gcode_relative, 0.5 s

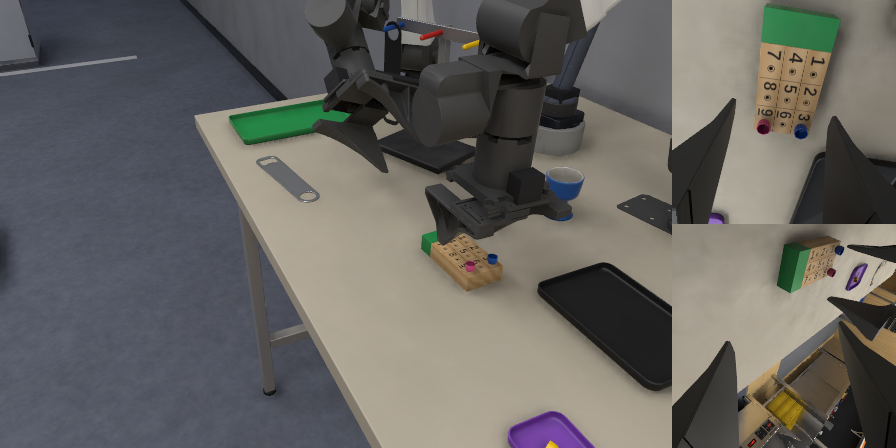R 355 31 90, 20 77 -61, -31 64 70, 75. L 378 196 60, 1 0 -100, -99 16 -1, 67. Camera 792 603 428, -42 -73 -54, -86 51 -3

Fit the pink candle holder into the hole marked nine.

T1 G91 G1 X0.0 Y0.1 Z0.0
T2 G91 G1 X-1.5 Y-2.0 Z-35.2 A-0.8 B0.4 C3.2 S66.5
